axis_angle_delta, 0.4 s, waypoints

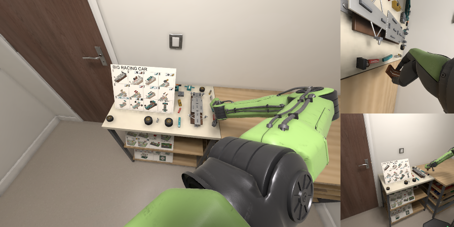R 317 -620 94, -21 -75 -63, 98 -16 -13, 10, tips 15 30 124, 15 65 125, 7 44 63, -10 42 56. Base. Head -38 52. Camera 109 -47 704, 49 -38 -79, -61 -79 0

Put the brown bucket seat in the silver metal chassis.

position: 7.3 0.0 1.1; rotation: 0.15 0.16 0.97 24.1; gripper: 0.0; thumb: 0.2 2.0 -0.7; index: 0.3 -1.8 -0.6; middle: 0.0 0.0 0.0; ring: 0.0 0.0 0.0
base: 0.0 0.0 0.0
